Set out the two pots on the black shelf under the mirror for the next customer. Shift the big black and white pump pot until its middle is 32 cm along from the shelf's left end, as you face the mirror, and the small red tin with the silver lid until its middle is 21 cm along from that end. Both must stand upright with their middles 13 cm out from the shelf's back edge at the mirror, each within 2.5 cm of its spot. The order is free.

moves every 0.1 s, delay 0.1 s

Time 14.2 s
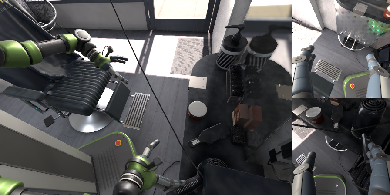C555 R499630272562571533545503411126t500425646i512574647m488574647e400545250 L455629382570571509512501401126t500575645i512426647m488426647e375547330

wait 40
R497499508500496500500 L509500493500504500500
R493499518500492500500 L520500486500508500500
R487500531499487501500 L535500476499513500500
R480502539498482503500 L547500468499518500500
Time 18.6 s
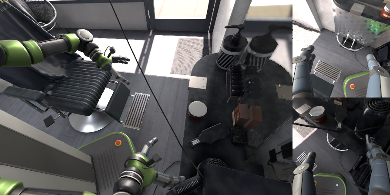C555 R498630275561571535548502412126t500425646i512574647m488574647e400545249 L457629380571571507508501400126t500575645i512426647m488426647e375548332

R473504542497479504500 L554500463499520499500
R468506542497478505500 L557499460499521499500
R464506541497478504500 L558498458499521500500
R462504540498478503500 L558497457499521500500
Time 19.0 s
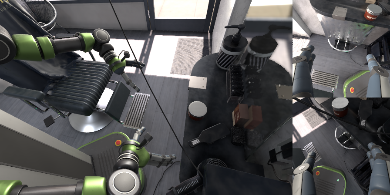C555 R488631290548575546568502426126t500425646i512574647m488574647e400546243 L476630367570570490485501401126t500575645i512426647m488426647e379549342

R460502539498477502500 L557496456499521500500
R458500538499477501500 L555496457500520500500
R455499537500477500500 L548495462500517500500
R453499534501478500500 L539496469500514500500
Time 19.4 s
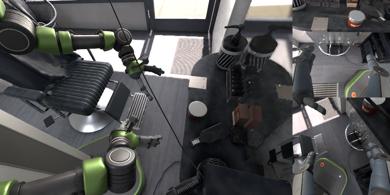C555 R475632303533577554584502446126t500425646i512574647m488574647e402546236 L494629353566571474463500407126t500575645i512426647m488426647e393549351

R457499527501480500500 L524496480500509500500
R464499520501484501500
R476499512501489501500
L500499499
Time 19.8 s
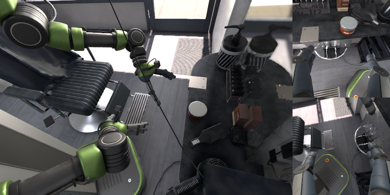C555 R462632312521577560594502465126t500425646i512574647m488574647e405546231 L502628346563571468454500411126t500575645i512426647m488426647e404547354

R495500502500498500500
R499500500
hold
hold
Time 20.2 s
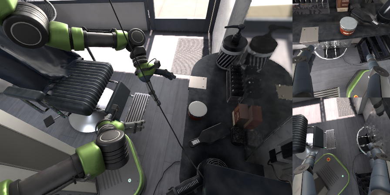C555 R460632313519577561595502468126t500425646i512574647m488574647e406546230 L503628346563571467454500411126t500575645i512426647m488426647e404547354

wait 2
R499499500 L498499500
hold
R499499500 L498499500
hold
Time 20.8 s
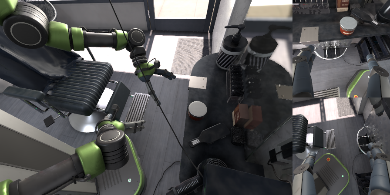C555 R460632313519577561595502468126t500425646i512574647m488574647e406546230 L502628346563571467454500411126t500575645i512426647m488426647e404547354

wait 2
R499500499
R499501499
R499503499e500504500 Le499504499
R499505500e500507500
R499508500e500509500 Le495510498
R499510500e500511500 L499498500e494512498
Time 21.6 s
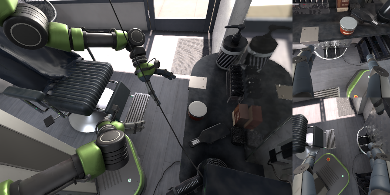C555 R460633313519577561595502468126t500425646i512574647m488574647e406547230 L502628346563571467454500411126t500575645i512426647m488426647e403548354

R499512500e500513500 Le494514498
R499514500e500516500 Le493517498
R499516500e500518500 Le493519497
R499519500e500520500 Le493521497
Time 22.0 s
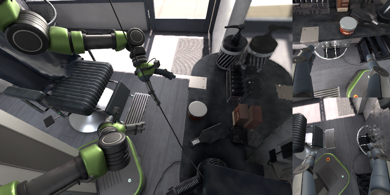C555 R460636313519577561595502468126t500425646i512574647m488574647e406551230 L502628346563571467454500411126t500575645i512426647m488426647e401553353

R500520500e500521501 Le493522497
R500522500e500523501 L499499499e492524497
R500523499e500524500 Le493526497
R499525499e500526500 Le493527497
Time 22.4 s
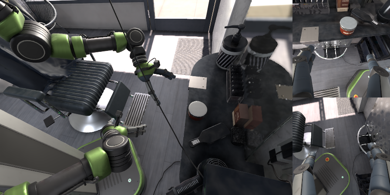C555 R460643313519577561595502468126t500425646i512574647m488574647e406557230 L502628346563571468454500411126t500575645i512426647m488426647e399560353

R499526499e500527500 Le494527498
R499527500e500527500 Le494527498
R499528500e501527501 Le495527498
R499529500e501527501 Le496527499
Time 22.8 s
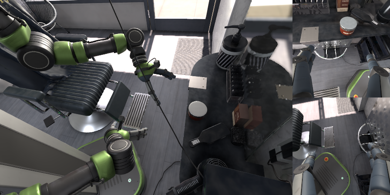C555 R460651313519577561595502468126t500425646i512574647m488574647e406566230 L502628346563571467454500411126t500575645i512426647m488426647e396569352

R499530500e501527501 Le497527499
R499530499e501527501 Le497527499
R499529499e501527501 Le498527499
R499527500e500527501 Le499527500
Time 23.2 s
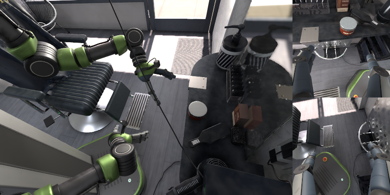C555 R460661313519577561595502468126t500425646i512574647m488574647e406575230 L502628346563571467454500411126t500575645i512426647m488426647e395578351

R499526500e500527500 Le499527500
R499526500e500527500 Le500527500
R499526500e500527500 Le501527500
R499526500e500527500 Le501527501
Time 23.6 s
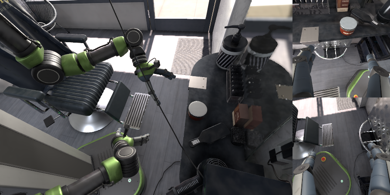C555 R460671313519577561595502468126t500425646i512574647m488574647e406584230 L502628346563571468454500411126t500575645i512426647m488426647e394587351

R500526499e500527500 Le502527501
R500525499e499527500 Le503527501
R500524499e499527500 Le503527501
R499523500e498527499 Le504527501
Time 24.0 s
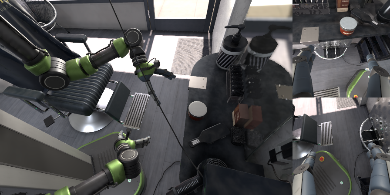C555 R460680313519577561595502468126t500425646i512574647m488574647e406593230 L502628346563571468454500411126t500575645i512426647m488426647e395596351

R499521500e498526498 L500500500e505527502
R499520500e498523499 Le505523502
R499518500e499520500 Le504520502
R499516500e500517500 Le504516501
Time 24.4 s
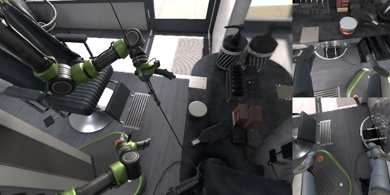C555 R460688313519577561595502468126t500425646i512574647m488574647e406601230 L502628346563571468454500411126t500575645i512426647m488426647e396605351

R500513500e500514500 L499500499e503514501
R500511500e500512500 Le503511501
R500509500e500509501
R499507500e500507501
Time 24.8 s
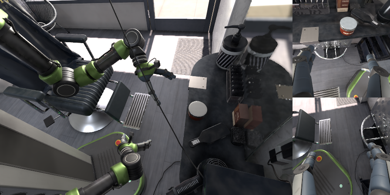C555 R460692313519577561595502468126t500425646i512574647m488574647e406606230 L502628346563571467454500411126t500575645i512426647m488426647e397610352

R499505500e500505500
hold
L499500500
hold
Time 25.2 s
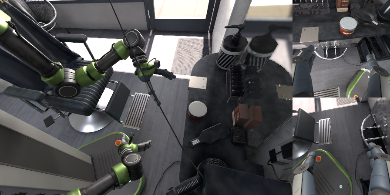C555 R460694313519577561595502468126t500425646i512574647m488574647e406608230 L502628346563571467454500411126t500575645i512426647m488426647e397611352

hold
L507504500499501500500t500495500i500505500m500505500
L517508498498503499500
L531510493498505499500t500495500i500505500m500505500
L541509486498506499500t500497501i500502501m500502501
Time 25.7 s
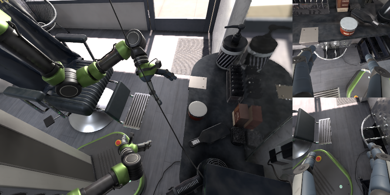C555 R459695313519577561595502468126t500425646i512574647m488574647e406608230 L504629346563571467453500412126t500572646i512429647m488429647e399611353

L543502475499506500500t500491503i500507502m500507502
L539494467501506500500t500498500i500502500m500502500
L528489464t500495501i500504501m500504501
L518488468502503500500t500492501i500506501m500506501
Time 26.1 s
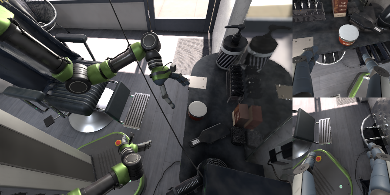C555 R460695313519577561595502468126t500425646i512574647m488574647e406608230 L516631341560570461447498415113t500565647i512435648m488435648e412608355

L509491479t500504499i500497499m500497499
L504495489t500507498
hold
L500499499500500500500
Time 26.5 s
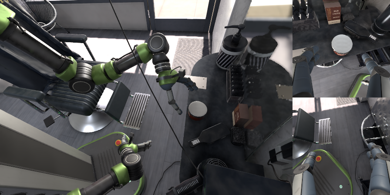C555 R460695313519577561595502468126t500425646i512574647m488574647e405608230 L523628331559571461444500417111t500564647i512436648m488436648e417607353

hold
hold
L508510494t500492500i500507500m500507500
L517521488t500489500i500511500m500511500
L523528484t500489500i500511500m500511500
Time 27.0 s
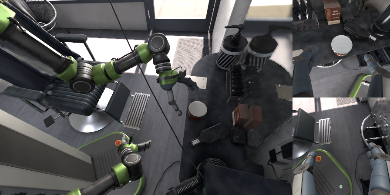C555 R460695313519577561595502468126t500425646i512574647m488574647e406608230 L524628330559571461444500417115t500567646i512435647m488435647e417607353

L524529484t500490499i500510499m500510499
L519523486t500489500i500511500m500511500
L513516490t500489500i500511500m500511500
L506508494t500488500i500512500m500512500
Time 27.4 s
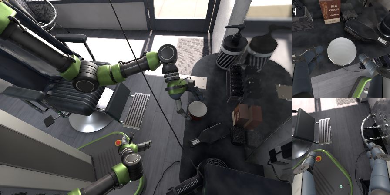C555 R460695313519577561595502468126t500425646i512574647m488574647e406608230 L531637326559571460444500417090t500554646i512447647m488447647e423604352

Lt500489500i500512500m500512500
L500501499t500499500i500501500m500501500
Lt500495500i500504500m500503500
Lt500489498i500508499m500507499
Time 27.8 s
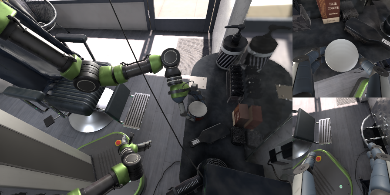C555 R460695313519577561595502468126t500425646i512574647m488574647e406608230 L533640324559571461444500417067t500542646i512459647m488459647e424604352

Lt500486498i500511499m500510499
Lm500510499
Lt500487498i500513498m500512498
L499494500
L499488500m500512499
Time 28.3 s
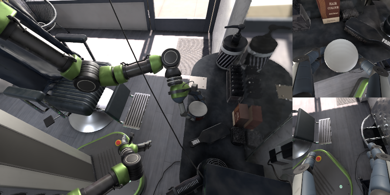C555 R460695313519577561595502468126t500425646i512574647m488574647e406608230 L533640324559571461444500417062t500540645i512460647m488460646e424604352

L502480509t500486498
L506476521
L507478523500500500500
L504486516
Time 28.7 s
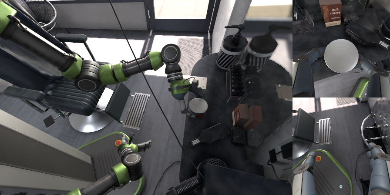C555 R460695313519577561595502468126t500425646i512574647m488574647e406608230 L534635326559571461444500417062t500540645i512461646m488461647e426603353

hold
hold
hold
hold
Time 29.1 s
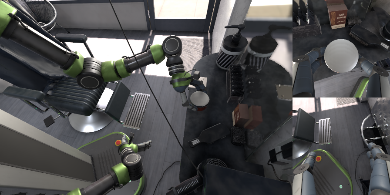C555 R460695313519577561595502468126t500425646i512574647m488574647e406608230 L535632330559571460444500417062t500540645i512461646m488461647e428602354

L504497508500498500500
L509495517500495500500
L516494529500492500500
L521494538500489500500
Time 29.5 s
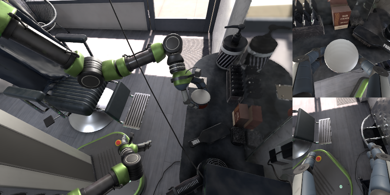C555 R460695313519577561595502468126t500425646i512574647m488574647e405608230 L537631332559571462446500416062t500540645i512461646m488461647e428602355

L525494546500487500500
L528496552500485500500
L529499556500484500500
L529502557501483500500
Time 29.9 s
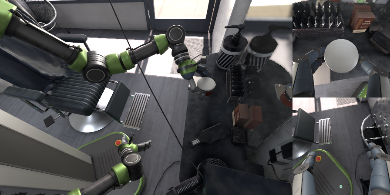C555 R460695313519577561595502468126t500425646i512574647m488574647e406608230 L546630349564571471460499408062t500540645i512461646m488461647e433599359

L527506553501484500500
L523510546501486499500
L517516535500489499500
L511519524500493499500
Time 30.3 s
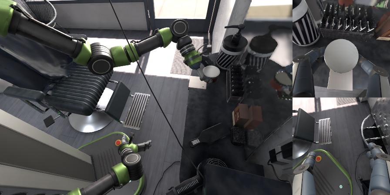C555 R460695313519577561595502468126t500425646i512574647m488574647e405608230 L555632366568571483476500403062t500540645i512461646m488461647e439594365

L506518514500496500500
L502516506
L500512501
L499508500
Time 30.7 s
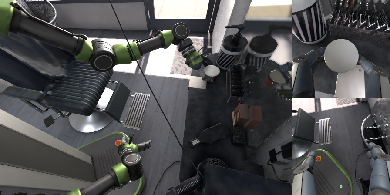C555 R460695313519577561595502468126t500425646i512574647m488574647e405608230 L558638371569571486481499402062t500540645i512461646m488461647e441591367

L499504499
hold
hold
hold
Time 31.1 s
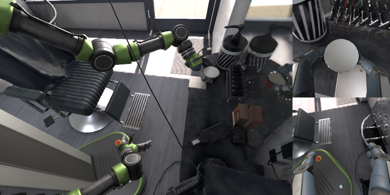C555 R459695313519577561595502468126t500425646i512574647m488574647e405608230 L558640371569571486481500402062t500540645i512461646m488461646e441591367

Lt500493500i500506500m500506500
Lt500501500i500501500m500500501
Lt500501500i500499500m500499500
Lt500502500i500497500m500497500
Lt500503500i500496500m500496500
Lt500508500i500492500m500493500
Lt500508500i500493500m500493500
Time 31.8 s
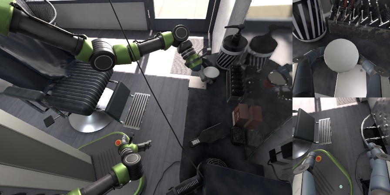C555 R460695313519577561595502468126t500425646i512574647m488574647e405608230 L558640371569571486481500402068t500543645i512457647m488458647e441591367

hold
hold
hold
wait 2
L494489501t500508500i500492500m500491500
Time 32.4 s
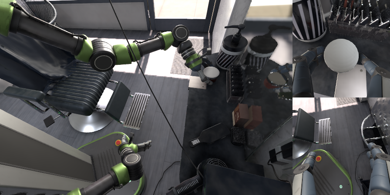C555 R460695313519577561595502468126t500425646i512574647m488574647e405608230 L558640371569571486481500402083t500550645i512451647m488451647e441591367

L488478503500499499500t500517500i500483500m500483500
L483463507500497498500i500482500m500483500
L482454511500495495500t500512500m500489500
L491455516501490491500m500495500
